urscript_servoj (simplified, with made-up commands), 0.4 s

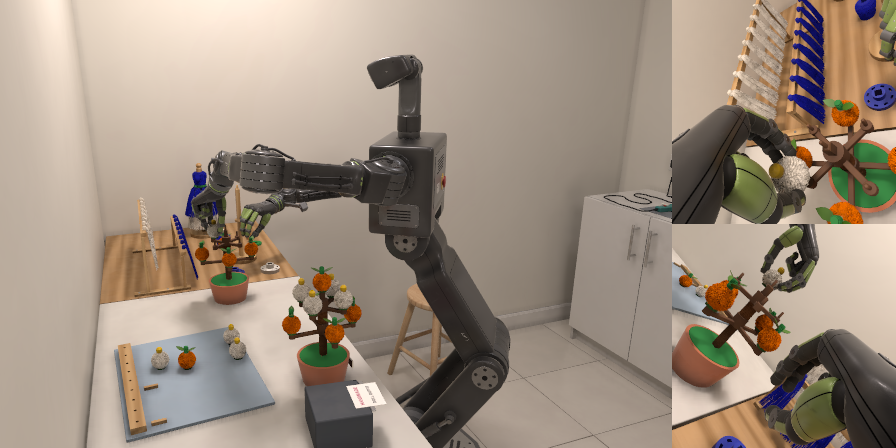R joints 52 40 -63 82 -48 36 98, 554 -59 141, 27 56 -78, 18 77 61, 20, tips 15 29 124, 24 64 126, 7 65 125, -10 40 66, -22 39 60. L joints 108 49 -109 103 80 -50 34, 543 177 239, 0 1 -100, -91 42 1, 31, tips 14 -22 124, 24 -67 125, 6 -69 125, -10 -43 56, -22 -42 51. Torso joints 452. Base. Camera -263 1544 721, 29 -91 -29, -95 -30 -1
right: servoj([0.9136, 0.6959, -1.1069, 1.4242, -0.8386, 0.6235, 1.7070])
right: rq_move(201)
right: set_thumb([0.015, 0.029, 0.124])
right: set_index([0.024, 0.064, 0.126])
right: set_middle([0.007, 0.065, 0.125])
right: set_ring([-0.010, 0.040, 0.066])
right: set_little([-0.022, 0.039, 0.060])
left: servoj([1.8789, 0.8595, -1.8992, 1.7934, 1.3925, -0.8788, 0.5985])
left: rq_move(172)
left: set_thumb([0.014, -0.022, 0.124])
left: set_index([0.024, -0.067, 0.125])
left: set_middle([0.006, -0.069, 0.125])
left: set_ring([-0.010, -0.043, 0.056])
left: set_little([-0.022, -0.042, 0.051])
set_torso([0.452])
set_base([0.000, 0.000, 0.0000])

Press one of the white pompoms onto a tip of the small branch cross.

right: rq_move(202)
right: set_index([0.024, 0.063, 0.125])
right: set_ring([-0.010, 0.040, 0.065])
right: set_little([-0.021, 0.039, 0.060])
left: servoj([1.8701, 0.8617, -1.8994, 1.7898, 1.3853, -0.8685, 0.5961])
left: rq_move(210)
left: set_thumb([0.017, -0.051, 0.115])
left: set_index([0.023, -0.054, 0.121])
left: set_middle([0.006, -0.054, 0.119])
left: set_ring([-0.010, -0.043, 0.055])
left: set_little([-0.021, -0.041, 0.051])
